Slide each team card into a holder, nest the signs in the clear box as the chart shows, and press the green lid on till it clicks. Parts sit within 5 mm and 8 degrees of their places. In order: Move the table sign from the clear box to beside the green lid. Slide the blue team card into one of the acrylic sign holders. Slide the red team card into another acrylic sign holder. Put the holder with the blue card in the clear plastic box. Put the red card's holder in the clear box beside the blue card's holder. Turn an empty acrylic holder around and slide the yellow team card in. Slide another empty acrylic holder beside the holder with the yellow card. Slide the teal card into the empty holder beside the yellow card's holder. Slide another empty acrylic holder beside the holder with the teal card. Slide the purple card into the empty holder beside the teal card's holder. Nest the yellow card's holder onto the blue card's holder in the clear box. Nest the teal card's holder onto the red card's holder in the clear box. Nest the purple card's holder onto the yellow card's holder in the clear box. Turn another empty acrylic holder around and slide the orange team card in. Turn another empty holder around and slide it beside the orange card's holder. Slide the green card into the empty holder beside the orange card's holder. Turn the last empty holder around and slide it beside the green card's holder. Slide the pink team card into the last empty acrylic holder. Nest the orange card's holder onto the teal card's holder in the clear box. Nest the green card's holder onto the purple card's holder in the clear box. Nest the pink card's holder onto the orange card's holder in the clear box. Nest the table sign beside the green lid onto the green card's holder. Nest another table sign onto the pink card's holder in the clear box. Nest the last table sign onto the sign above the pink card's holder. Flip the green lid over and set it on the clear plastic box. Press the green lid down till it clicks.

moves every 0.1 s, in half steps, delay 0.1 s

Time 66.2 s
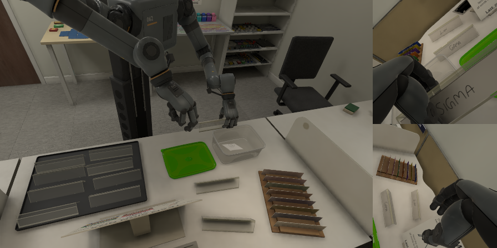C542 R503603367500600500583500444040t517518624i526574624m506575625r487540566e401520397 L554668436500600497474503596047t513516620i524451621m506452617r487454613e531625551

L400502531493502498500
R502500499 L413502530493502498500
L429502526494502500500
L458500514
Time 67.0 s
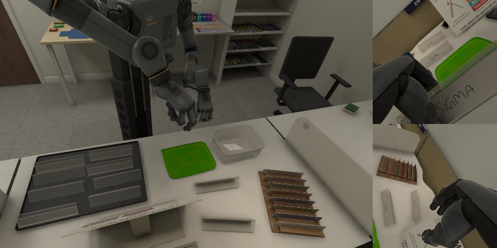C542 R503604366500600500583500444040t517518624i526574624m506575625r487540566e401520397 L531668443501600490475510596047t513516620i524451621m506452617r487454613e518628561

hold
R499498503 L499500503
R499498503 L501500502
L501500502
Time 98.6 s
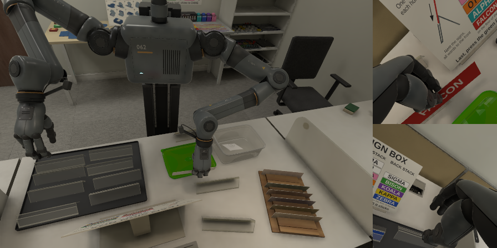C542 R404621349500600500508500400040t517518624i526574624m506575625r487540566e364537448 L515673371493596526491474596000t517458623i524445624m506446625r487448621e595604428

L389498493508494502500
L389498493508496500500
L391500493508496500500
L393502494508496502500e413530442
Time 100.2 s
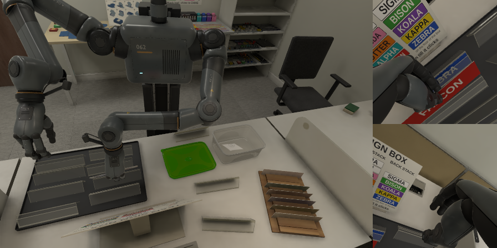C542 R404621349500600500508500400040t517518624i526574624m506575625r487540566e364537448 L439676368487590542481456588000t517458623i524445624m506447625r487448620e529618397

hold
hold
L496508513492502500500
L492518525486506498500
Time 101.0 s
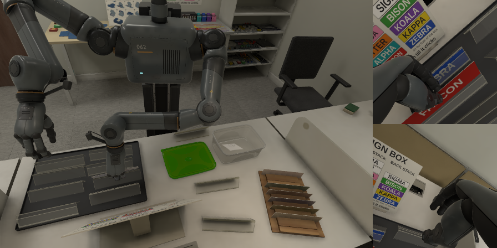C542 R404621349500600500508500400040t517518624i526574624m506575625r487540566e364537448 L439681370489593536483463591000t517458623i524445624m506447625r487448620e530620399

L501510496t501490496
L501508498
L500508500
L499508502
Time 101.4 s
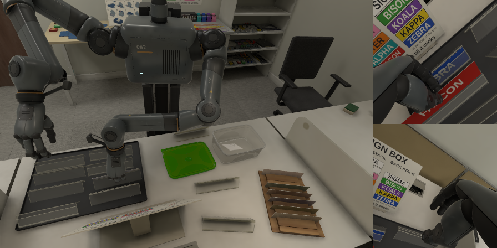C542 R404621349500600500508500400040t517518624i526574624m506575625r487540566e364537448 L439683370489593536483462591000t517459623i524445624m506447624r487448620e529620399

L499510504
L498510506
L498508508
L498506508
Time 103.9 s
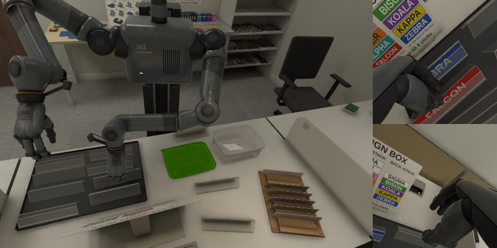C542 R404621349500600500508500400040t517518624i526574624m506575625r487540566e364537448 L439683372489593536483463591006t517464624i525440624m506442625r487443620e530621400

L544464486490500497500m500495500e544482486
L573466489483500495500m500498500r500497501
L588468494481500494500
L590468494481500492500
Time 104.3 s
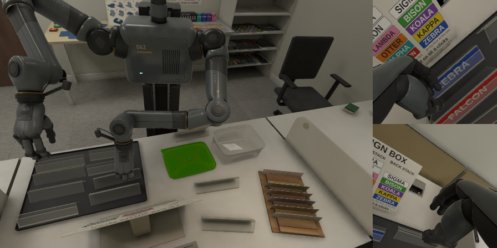C542 R404621349500600500508500400040t517518624i526574624m506575625r487540566e364537448 L452676369491596526482473595015t517469624i525437625m506437625r486437621e543618398

L590468494480500492500e579480503
L590468494480500492500e579474508
L590468492480500492500e577474514
L588468494481500492500e574474519
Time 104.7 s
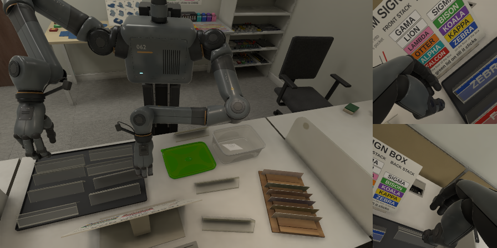C542 R404621349500600500508500400040t517518624i526574624m506575625r487540566e364537448 L472668367496599510481489598015t517469624i525437625m506437625r486437621e560614400

L579474495483500493500e565476520
L564478497487500494500e551478518
L536488499493500496500
L511496499
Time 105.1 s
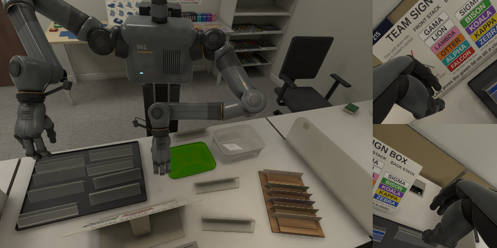C542 R404621349500600500508500400040t517518624i526574624m506575625r487540566e364537448 L485664366500600500481500598015t517469624i525437625m506437625r486437621e571609404

hold
hold
hold
B500500506
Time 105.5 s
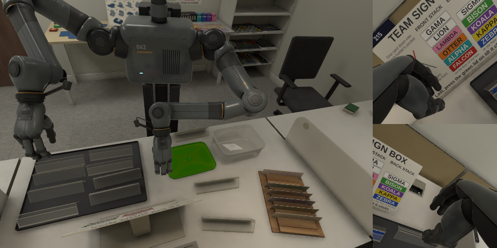C542 R404621349500600500508500400040t517518624i526574624m506575625r487540566e364537448 L485664366500600501481500598015t517469624i525437625m506437625r486437621e571609404

B500500516
B500500529
R503500499 L503500499 B500500541
R505500498 L504500499 B500500550
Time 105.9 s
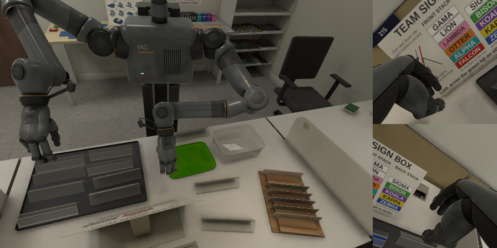C542 R413621344500600500515500401040t517518624i526574624m506575625r487540566e366537440 L493664367500600501473500596015t517469624i525437625m506437625r486437621e576609411

B500500559
L502500501 B500500566
R502498501 B500500571
B500500576
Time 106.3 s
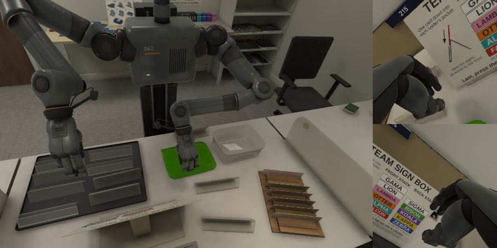C542 R440621334500600500534500406040t517518624i526574624m506575625r487540566e375538419 L514664372500600501456500590015t517469624i525437625m506437625r486437621e587609432

B500500579
R502500501 L502500501 B500500580
B500500580
B500500576
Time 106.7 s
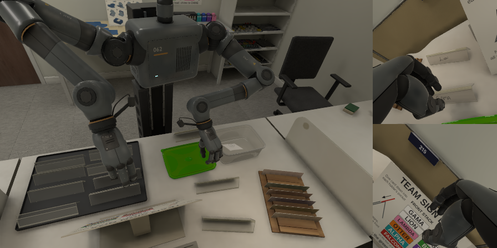C542 R475621329500600500555500417040t517518624i526574624m506575625r487540566e391538396 L538664383500600501436499577015t517469624i525437625m506437625r486437621e594609459

B500500571
B500500565
B500500558
B500500548
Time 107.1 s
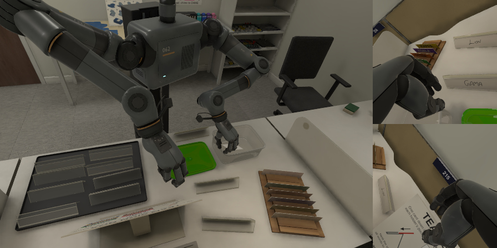C542 R504621332500600500570500429040t517518624i526574624m506575625r487540566e408538381 L555664397500600500422499562015t517469624i525437625m506437625r486437621e595609482

R497500499 L497500499 B500500538
B500500526
B500500515
R495500498 L498498496 B497500505
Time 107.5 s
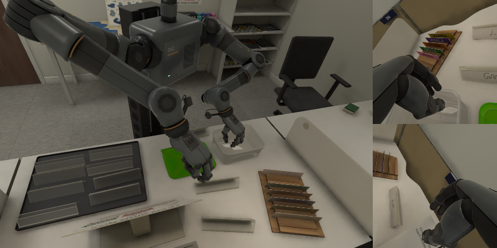C542 R516621335500600500576500436040t517518624i526574624m506575625r487540566e417538375 L561664404500600500417499555015t517469624i525437625m506437625r486437621e594609492

B488500500
R496498502 L498498501 B473500498
B459500500
L491494509 B449500500
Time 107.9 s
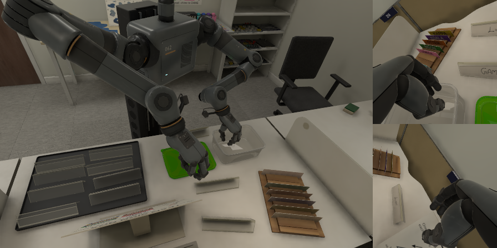C542 R508621340499600500576501435040t517518624i526574624m506575625r487540566e409537382 L554664410499600501417499555015t517469624i525437625m506437625r486437621e586609499

B444500501
B445500501
B452500501
R506504495 B462500500
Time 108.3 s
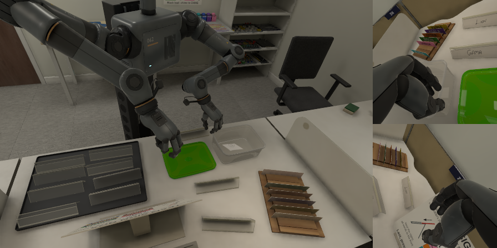C542 R489620357500600500577500436040t517518624i526574624m506575625r487540566e392537397 L535663426500600500417500555015t517469624i525437625m506437625r486437621e568609514

B477500500
B491500499
B499500492
B501500479
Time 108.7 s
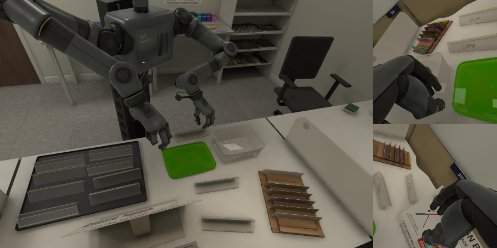C542 R485620360500600500576500435040t517518624i526574624m506575625r487540566e386537401 L530664429500600500417500556015t517469624i525437625m506437625r486437621e564609517

R499502498 L501502497500500500500 B501500464
B500500452
B500500442
R496498500 L496498500 B500500435
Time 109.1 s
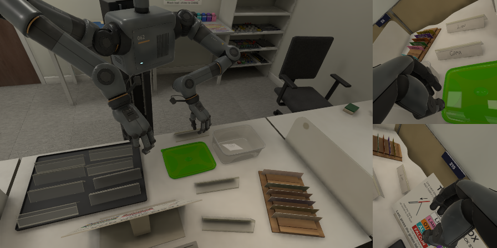C542 R466621356500600500567500426040t517518624i526574624m506575625r487540566e374537410 L520664419500600500425500566015t517469624i525437625m506437625r486437621e565609502

B500500429
B500500425
B500500423
B500500424
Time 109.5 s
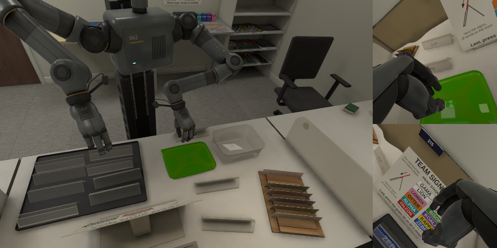C542 R434621356500600500549500413040t517518624i526574624m506575625r487540566e356536429 L500664405500600500441500581015t517469624i525437625m506437625r486437621e562609476

R497500500 B500500427
R500500500 L500500500 B500500432
B500500439
B500500449
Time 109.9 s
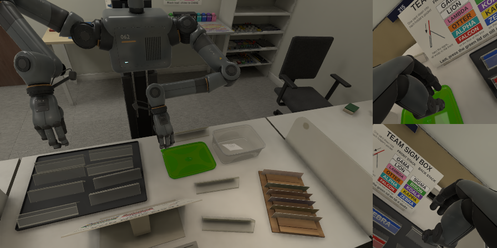C542 R404621361500600500530500405040t517518624i526574624m506575625r487540566e343536449 L479664396500600500459500591015t517469624i525437625m506437625r486437621e554609452

L502500501 B500500461
B500500473
R504500500 B500500486
R507500499 L504500500
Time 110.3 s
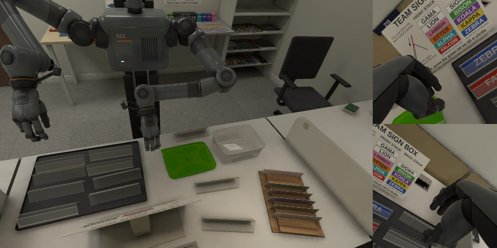C542 R392621366500600500522500402040t517518624i526574624m506575625r487540566e339537459 L470664393500600500467500595015t517469624i525437625m506437625r486437621e550609443

hold
hold
hold
hold
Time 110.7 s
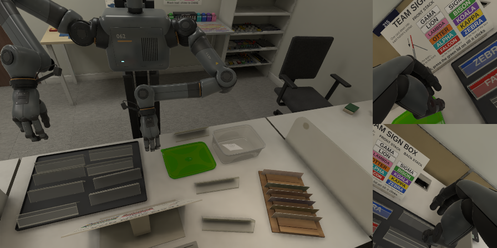C542 R392621366500600500522500402040t517518624i526574624m506575625r487540566e339537458 L470664393500600500467500595015t517469624i525437625m506437625r486437621e550609443

R513532491504500497500t500499500i500502501m500501500
R527564480508498497500
R530580474509498495500i500501500m500501500e444670441
R528582473509500495500e470672446
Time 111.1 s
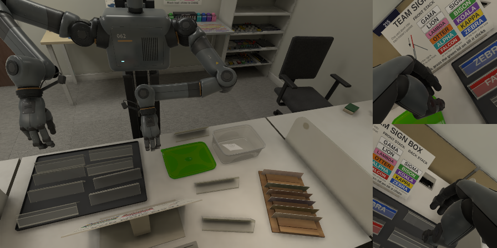C542 R397632363502600505523504403042t517518624i526576625m506576625r487540566e330560449 L470664393500600500467500594015t517469624i525437625m506437625r486437621e550609443

R537584473509498495500e495658449 Le500500500
R543590474509498495500
R548598474510498494500
R546602473510498494500
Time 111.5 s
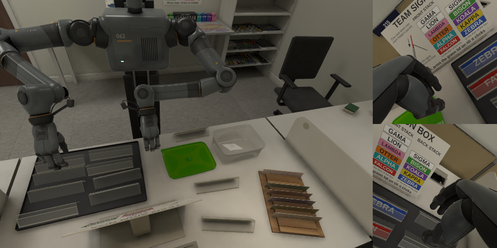C542 R405652357506599513524511403042t517518624i526576625m506576625r487540566e332590438 L470664393500600500467500595015t517469624i525437625m506437625r486437621e550609443

R542602471511498494500
R542602471511498494500
R540590470509498495500
R537578473507498494500
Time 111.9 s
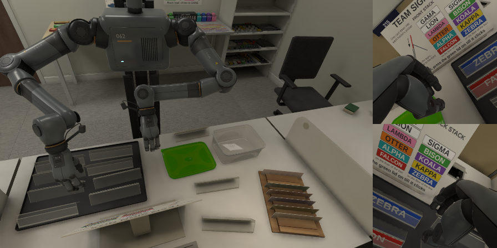C542 R414673351509597522526519405042t517518624i526576625m506576625r487540566e343607430 L470664393500600500467500595015t517469624i525437625m506437625r486437621e550609443

R527554480504498495500
R511524490
hold
R497498501
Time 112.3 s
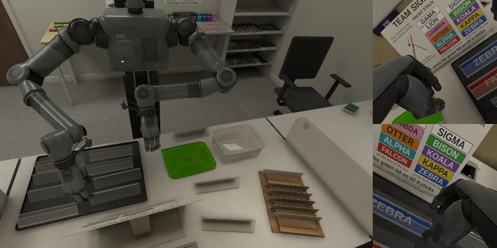C542 R418680349511596525527521406042t517518624i526576625m506576625r487540566e348612427 L470664393500600500467500595015t517469624i525437625m506437625r486437621e550609443

hold
hold
hold
R498500499
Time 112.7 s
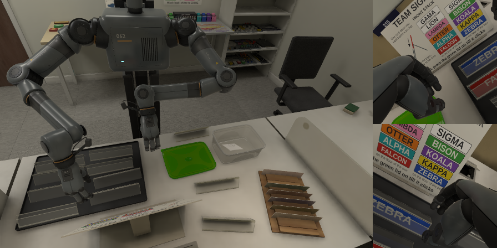C542 R418680349511596524527521406042t517518624i526576625m506576625r487540566e348612427 L470664393500600500467500595015t517469624i525437625m506437625r486437621e550609443

R496500498
hold
hold
hold
R507516494508498502500 L492510474498500499500t500506500i500495500m500495500r500495500
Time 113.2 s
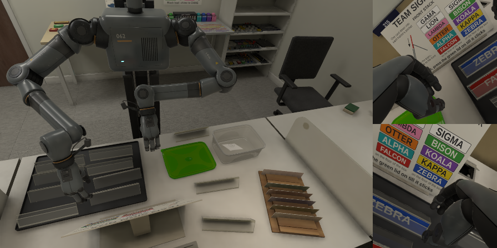C542 R417680348511596524527521406042t517518624i526576625m506576625r487540566e348612427 L470664393500600500467500595015t517469624i525437625m506437625r486437621e550609443

R513534491514496502500 L483522446t500511500i501489500m500489500r499491500
R517544492513496501500 L477530427498502499500t500511500i501489500m500489500r499490500
R514546498506498501500 L477532418496502500500r499493500e457502469
R513542501 L476532416494500499500
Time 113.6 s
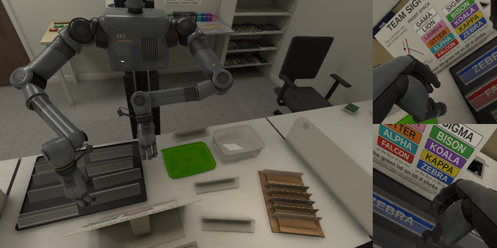C542 R420688347510594532529528409042t517518624i526576625m506576625r487540566e354615423 L467669381501600499468501595036t517479624i526427625m506427625r485427621e542611438

R509536504500500500500 L475532417494500499500
R505522503 L474534419496502500500
R502508501 L476538420496502500500
L482546440496502500500e452506484
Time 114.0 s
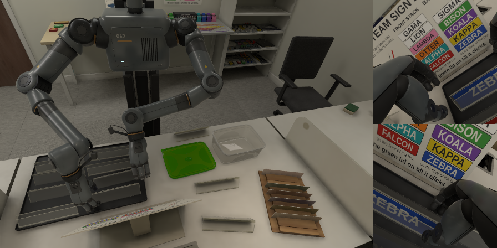C542 R422694348509594533529529409042t517518624i526576625m506576625r487540566e357618423 L461676363502600496469504595039t517481624i526425625m506425625r485425621e530613432

L490548464496500500500
L496530485
L498512499
hold
